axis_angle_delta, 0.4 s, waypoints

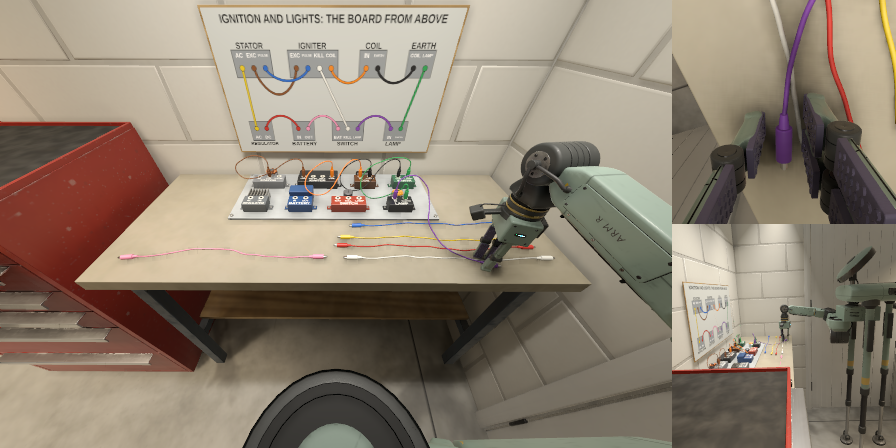R 570 -356 21, 0 0 -100, 95 -31 0, 26. Base. Head 0 43. Camera 238 0 441, 73 0 -68, 0 -100 0

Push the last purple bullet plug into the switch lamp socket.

position: 0.0 0.0 -0.2; rotation: 0.48 0.53 -0.70 0.2; gripper: 0.0
base: 0.0 0.0 0.0
